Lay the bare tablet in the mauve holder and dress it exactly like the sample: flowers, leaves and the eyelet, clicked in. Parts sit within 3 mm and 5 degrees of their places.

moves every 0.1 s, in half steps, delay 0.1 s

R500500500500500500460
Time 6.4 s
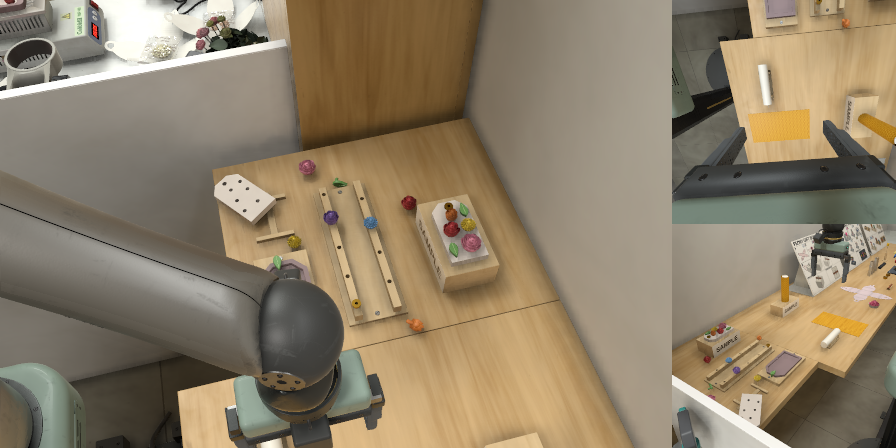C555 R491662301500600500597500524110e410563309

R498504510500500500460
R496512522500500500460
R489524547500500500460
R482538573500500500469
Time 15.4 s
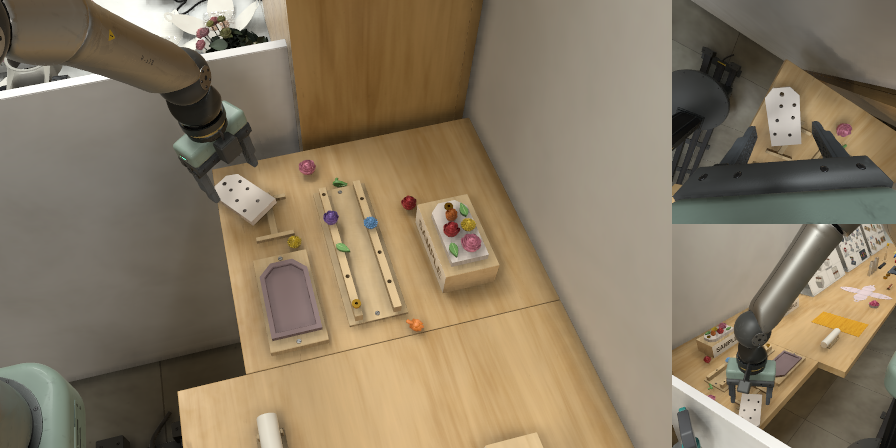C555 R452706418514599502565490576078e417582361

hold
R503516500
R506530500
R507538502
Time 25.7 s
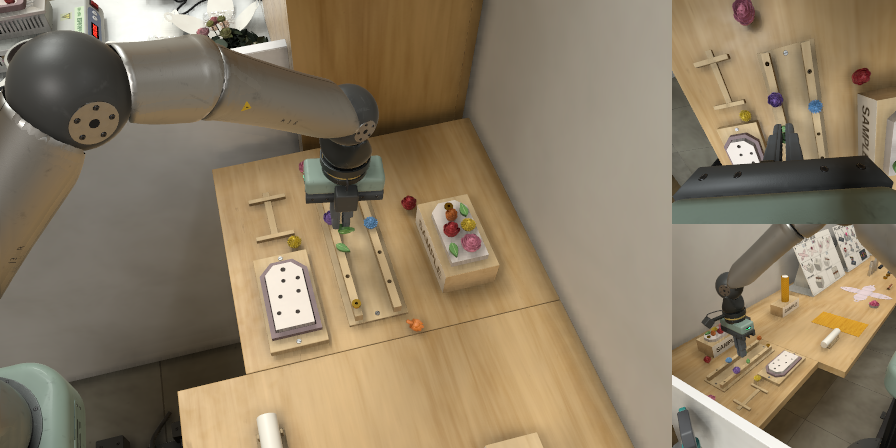C555 R496705395493600498599507510004e443592350

R504518438500486503500
R502524466501492501500
R501524486
R500516494
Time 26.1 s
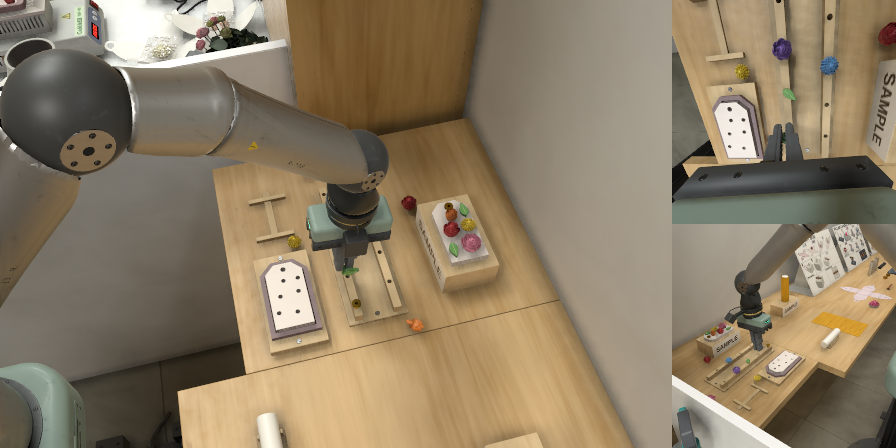C555 R497708378490599497596511524004e446590343

hold
hold
hold
hold
R500502503500502503500
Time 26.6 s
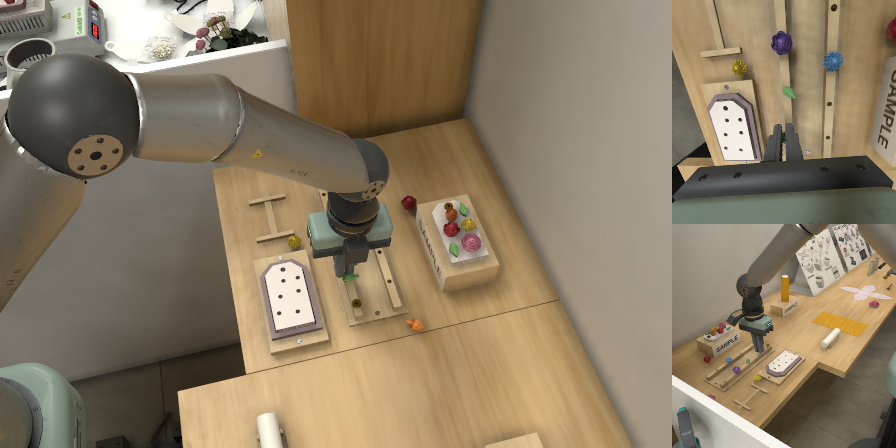C555 R497711377490599497596511524004e447591343

R500504503500506506500
R500506500
R500506500
R500508500
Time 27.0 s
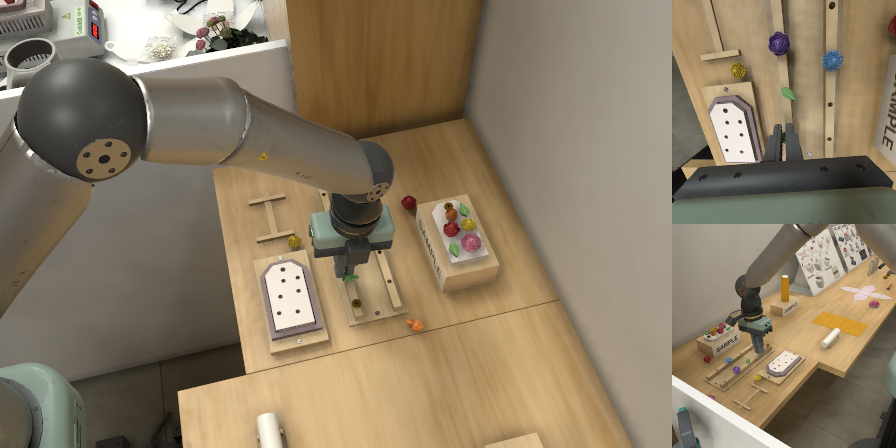C555 R497711377487599498597513522004e448592343

R500510500
R500510500
R500508500
hold
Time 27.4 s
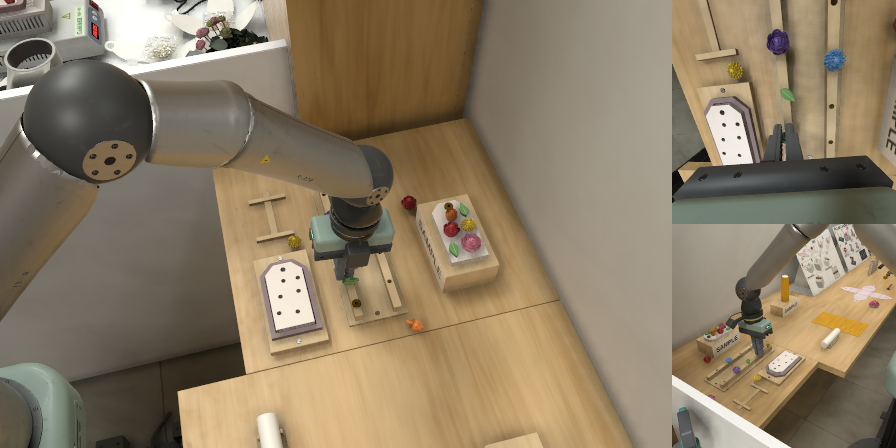C555 R497714377487599498597513522004e449593344

hold
R500500500
hold
R500500500500500500514
R500500500500500500506
hold
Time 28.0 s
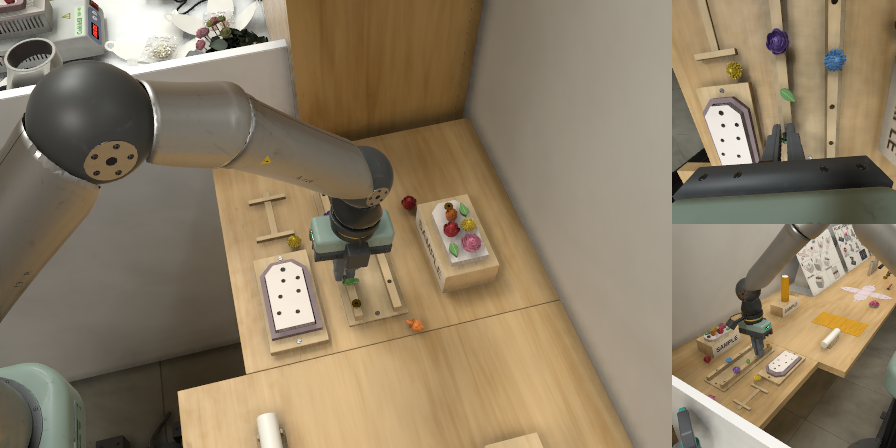C555 R497714377487599498597513522018e449593344

hold
hold
hold
R500488500
R501476499501500501524
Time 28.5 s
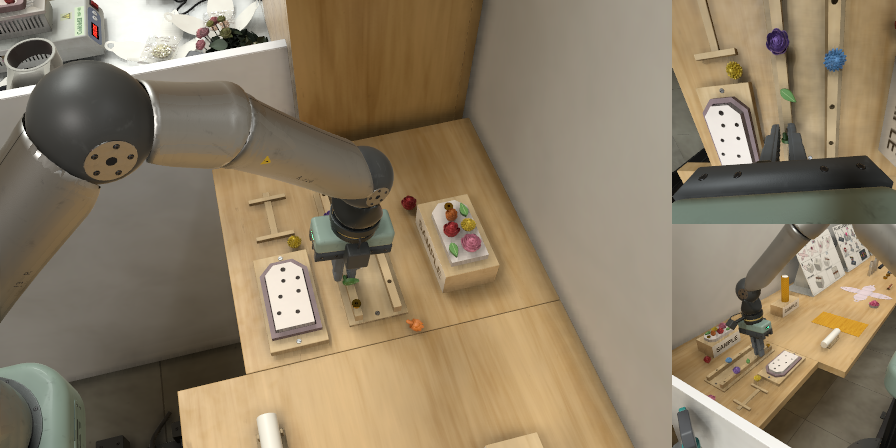C555 R497714377487599498597513522010e449593344

R503466492507500502500
R509462484518502502500
R513472472539504508500
R516486464557506513500
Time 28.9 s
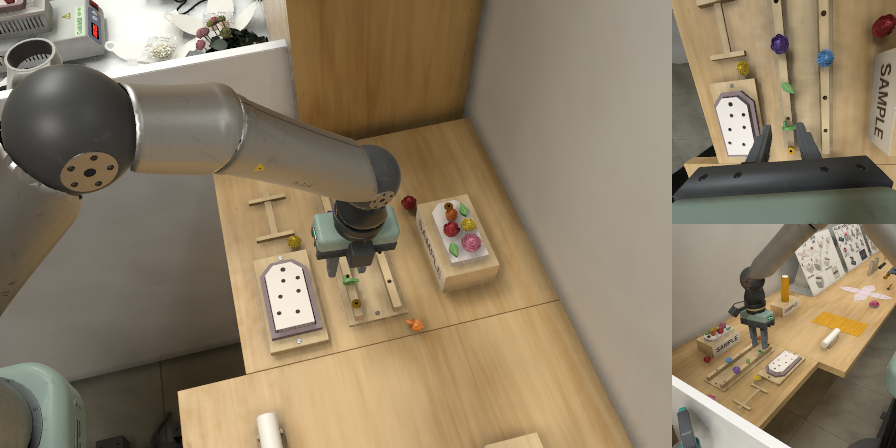C555 R499706375485599508597513522034e448589338

R519498464564508515500
R516504473560506513500
R509512486536504508500
R503518500513502502500
